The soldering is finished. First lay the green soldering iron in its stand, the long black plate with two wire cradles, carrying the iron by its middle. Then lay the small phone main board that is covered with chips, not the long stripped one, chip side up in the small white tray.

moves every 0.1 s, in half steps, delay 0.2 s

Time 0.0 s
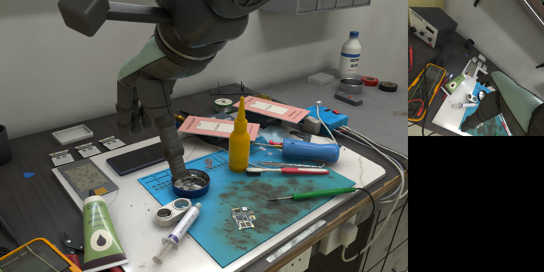C527 R486551342500600500440500580096t515488623i521606624m504606625r487607622l472604602e586453342

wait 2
Ri501500500r500489501l500498501
Ri502500500m501500500r500458494l502476507
Rm502500500r502436467l506446496
Rm502500500r503448447l507438468
Ri501500500r502476454l504461454
Rr501496475l502487462
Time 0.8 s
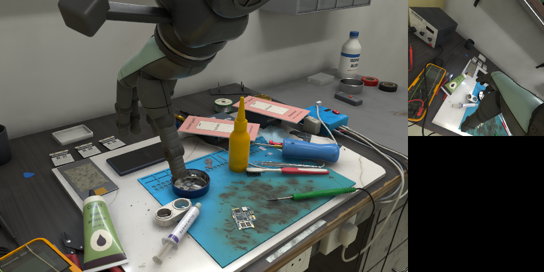C527 R486551342500600500440500580096t515488623i523605624m505606625r488551604l476565606e586453342

Rr500500493l500501483
Rt500501500i500499500m500499500r500500497l501500495
R516502510500502500500t500512501i500485501m500488500l501500498
R544506527500504500500i500485501r500500499
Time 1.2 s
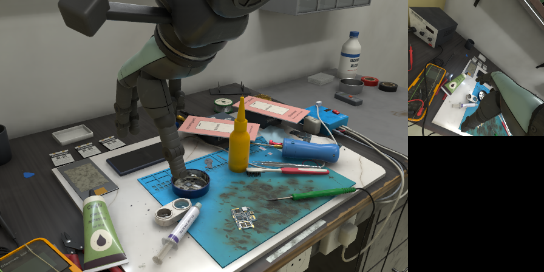C527 R486551342500600500440500580096t515488623i524605624m506606625r490540568l478539561e586453342

R575514547500508500500t500514501i500487500m500488500l500500499
R597526563500514500500t500512500i500489500m500488500
R609536570502520500500t500512500i500495500m500488500
R613546572502524500500t500506500i500495500m500494500
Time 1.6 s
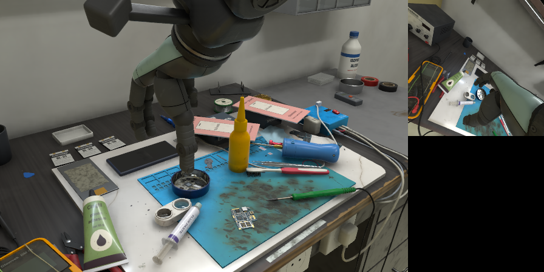C527 R493552346500600500442500582075t515502624i524589625m506593625r490540566l479539560e594451344

R615552572502526500500t500504500i500497500m500495500
R613558572502528500500t500507500i500495500r500500499l500500499
R611562570502530500500t500499500i500499500m500499500l501500500
R609566568502530500500t500508499i500496499m500496499l500500499
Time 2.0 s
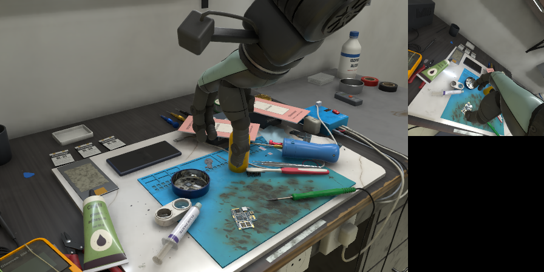C527 R512560358499600501453499588058t515511624i524583625m506583625r490540566l479539560e603450347

R607570567502528500500t500498500i500501500m500499500l501500500
R605574567502526500500
R603578565502522500500r500500501l500500501
R599582561502518500500m500501500
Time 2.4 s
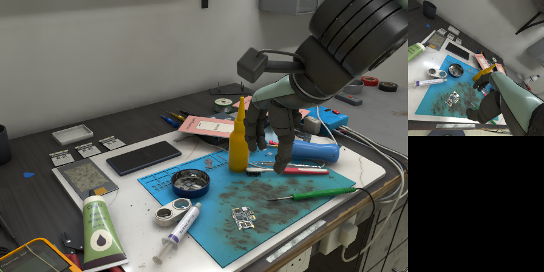C527 R530571370499600502469498595051t515515624i524580625m506581625r490540566l479539559e607450348

R587582553500514500500
R567576541
R542558525
R520534512
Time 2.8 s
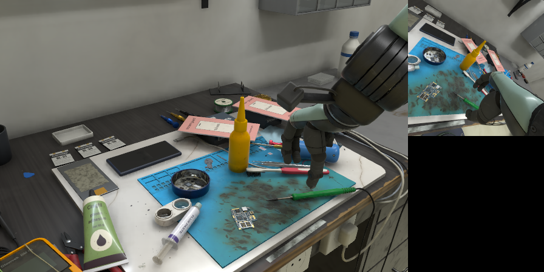C527 R545584380499600502479498598055t515512624i524582625m506582625r490540566l478539560e600450348

hold
R502502500
hold
hold
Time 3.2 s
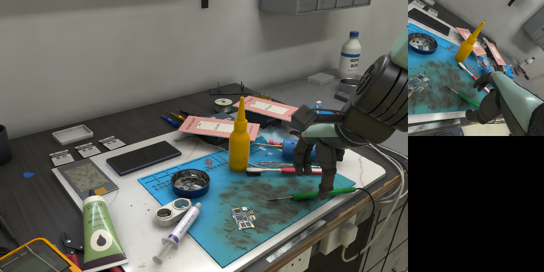C527 R549590382499600502479498598055t515512624i524582625m506582625r490540566l478539560e595451348

R500500500t500507500i500493500m500493500
R502504502t500512500i500488500m500488500
R502510502502498498500t500512500i500488500m500488500
R504512502t500505499i500498499m500498499r500501499l501500499
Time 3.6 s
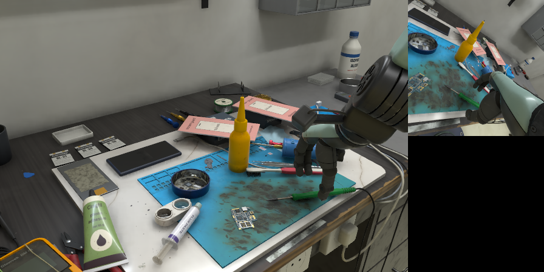C527 R549590382499600502479498598049t515515624i524578625m506579625r490540566l478539560e595451347

R504514502t501514497i499494499m500494498r500500498l501500498
R506514502t500502500i500497500m500498500r500500499l500500499
R506514502t501512498i499491499m500492499r500500498l500500499
R506514500t499495501i501502500m500502501r500500501l500500501
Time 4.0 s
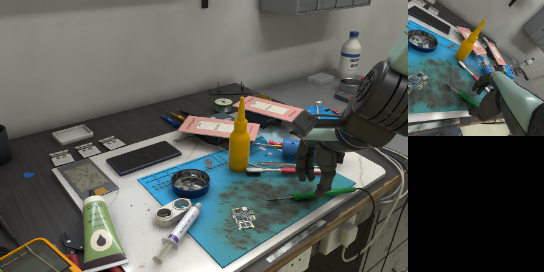C527 R550592382500600503479497598026t515528623i523569625m506569624r490540565l479539559e591452347

R504514500i501502501m500501501
R502514500i501504501
R500512500t500497501e476506490
R500512500
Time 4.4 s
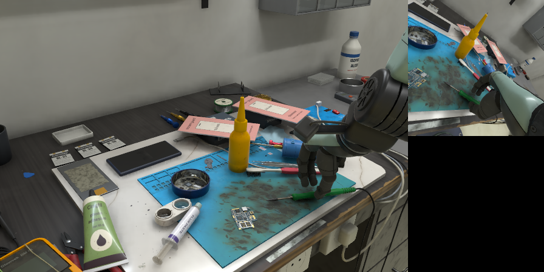C527 R551594382500600503479497598027t515527624i524568625m506568625r490540566l479539559e587453347

R500514500
R500514500
R500500500
hold
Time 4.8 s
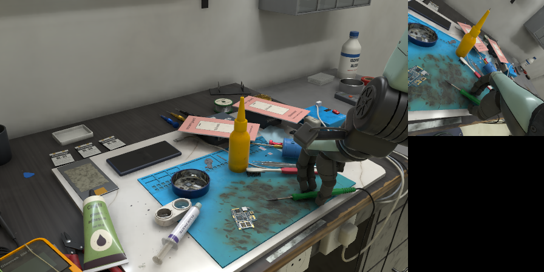C527 R551596382500600503478497598029t515525624i524569625m506568626r490540566l479539559e585454346

hold
hold
hold
hold
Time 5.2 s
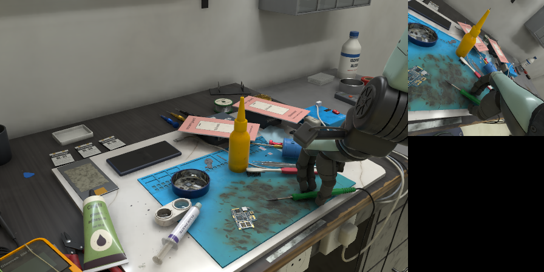C527 R551596382500600503479497598029t515525624i524569625m506568626r490540566l479539559e585453346

hold
R500498500
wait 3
Rt500506500i500495500m500495500
hold
Ri500495500m500494500
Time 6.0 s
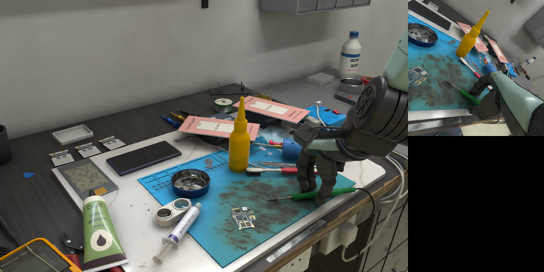C527 R551595382500600503479497598028t515525624i524569625m506568626r490540566l479539559e585453346

Rt500505500i500495500m500494500
Rt500504500i500495500m500494500
Rt500504500i500494500m500494500
Rt500505500i500494500m500494500
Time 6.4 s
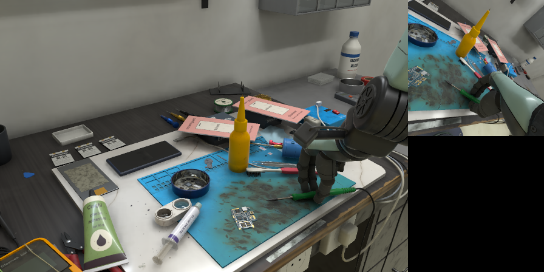C527 R551595382500600503479497598014t515532625i524562626m506561626r490540566l479539559e585453346

Rt500505500i500494500m500500499
Rt500503499i499498499m500498498
Rt501509497i499496498m500495497r500501499l500500499
Rt501514495i498493497m500492497r500500497l501500497
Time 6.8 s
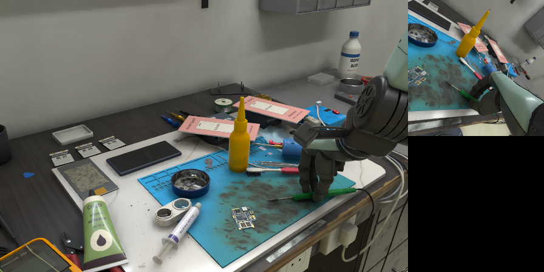C527 R551595382500600503479497598008t515534625i525557626m506558626r490540566l479539559e586453346

Rt502516494i498492497m500492497
Rt501516494i498492497m499492497r500500497
Ri498492497r500500497l501500497
hold
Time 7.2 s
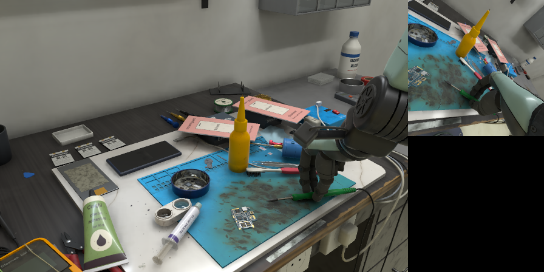C527 R551595382500600503479497598006t515536624i524557626m507557625r490540563l479539557e586453346

Rt502515495r500500497
Rr500500497l500500498
hold
hold
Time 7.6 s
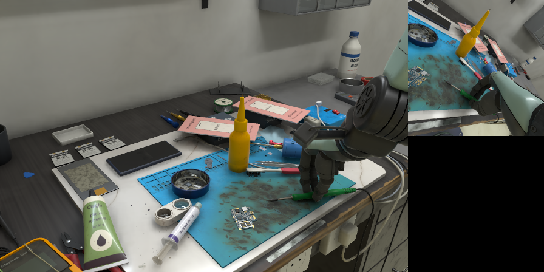C527 R551595382500600503478497598006t515536624i523557625m506557625r490540560l479539554e586453346

R500470506r500501498l500501499
R502440512
R502406530
R501392548r499501499l500501499
R499392572500502500500
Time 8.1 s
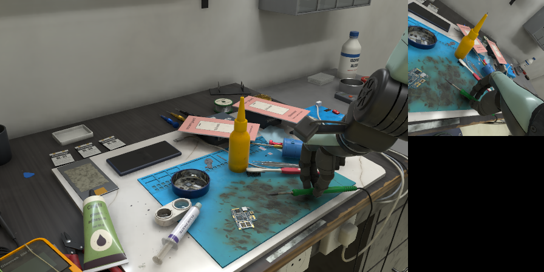C527 R551590383500600503479497598006t515536624i523557625m506556625r491541557l479540552e599450348

R499400592
R497416608500502498500t501516495r500502499l500501499
R494430620500502498500
R490442626500504498500
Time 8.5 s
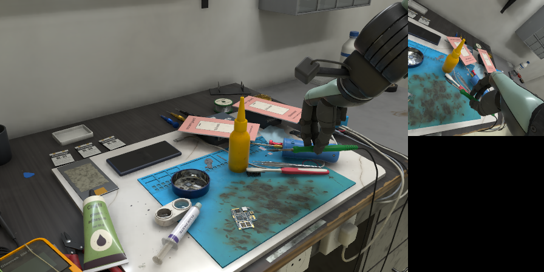C527 R550573395500600503479497598006t515536624i523557625m506556625r490541557l478541551e621450349

R488452632
R484460634500504500500
R482468636
R480474638500504500500
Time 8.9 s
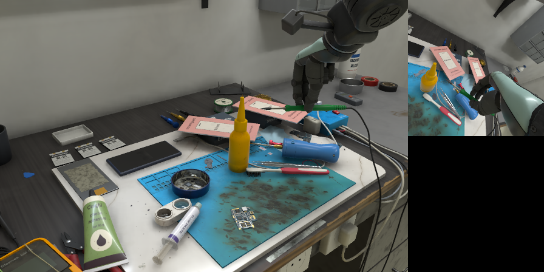C527 R549563416501600502481498598006t515536624i523557625m506556625r490543556l478542551e616450348

R478480638
R476484638
R474488638502502500500
R472494638502504500500
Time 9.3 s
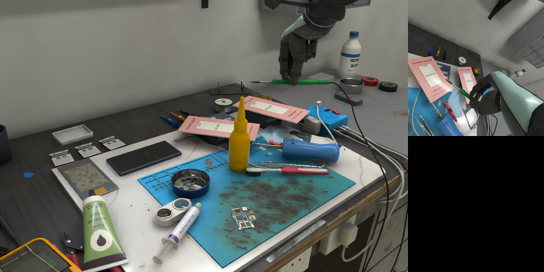C527 R546559438501600501483499599006t515536624i523557625m506556625r490543556l478542551e600450353

R470498638500504500500
R468504636500504500500
R466506636
R464512634500504500500
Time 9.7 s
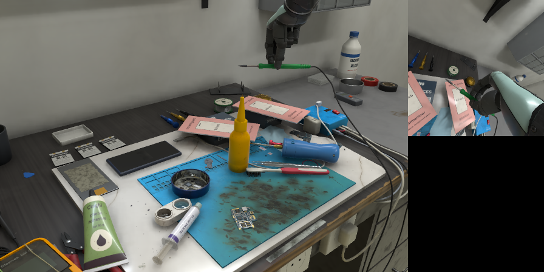C527 R541558461501600501485499599006t515536624i523557625m506556625r490543556l478542551e585455365

R462516633
R458522631500504500500
R458526629
R456534627
